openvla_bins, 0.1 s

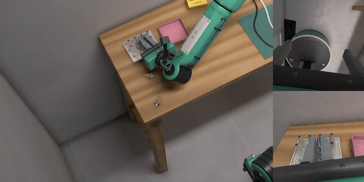R 26 -181 1599, -51 -58 64, 82 -55 16, 10. L 333 262 1237, 10 43 90, -43 -80 42, 110. Camera 2186, -10 -42 -90

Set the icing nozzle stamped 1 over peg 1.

128 129 129 128 128 128 20 128 128 128 128 128 128 255
